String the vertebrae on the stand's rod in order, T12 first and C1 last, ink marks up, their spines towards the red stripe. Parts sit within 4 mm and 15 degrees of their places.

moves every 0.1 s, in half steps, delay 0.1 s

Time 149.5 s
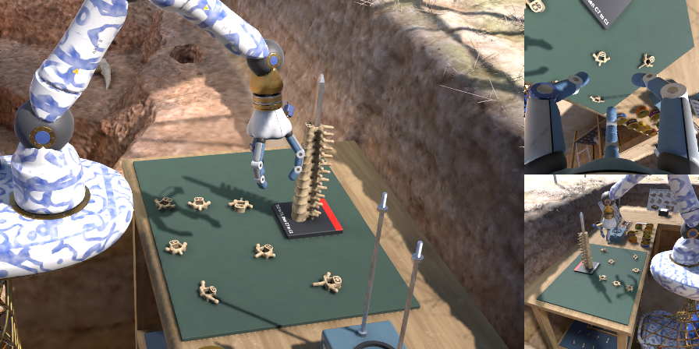C531 R521723627511598483545480413069t500455647i536520647m464520647e449616618

R535546449507588500500
R541544450507588497500
R545542451507590497500
R552540458507590497500
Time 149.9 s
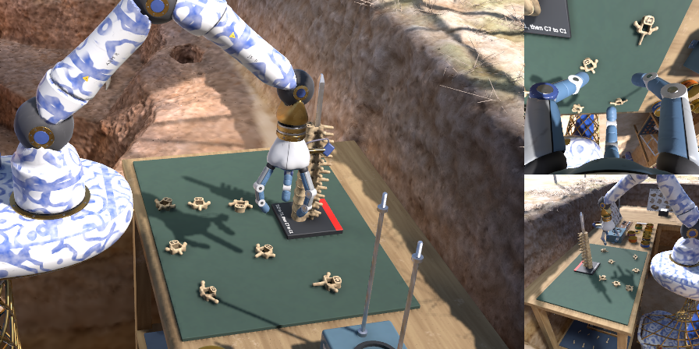C531 R530734614496599487471486405069t500455647i536520647m464520647e465628617

R556538463506588494500
R561536464504586493500
R562536465503584492500
R562538465502572494500e543564479
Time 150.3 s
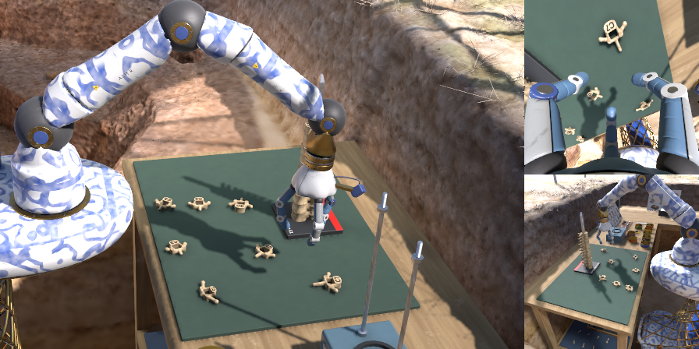C531 R540742606493600494423491437069t500455647i536520647m464520647e474638616

R559540470502554494500e540566476
R544540477501534496500
R526540486501516496500
R512534493
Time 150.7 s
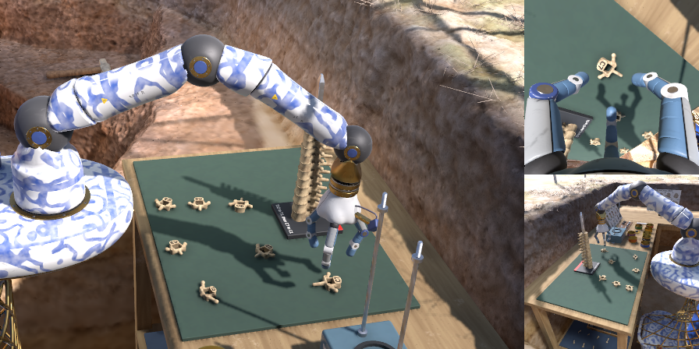C531 R552751600493600499403493475069t500455647i536520647m464520647e483652612

R504526498
R500514500500500500500
R500504500
R500500500
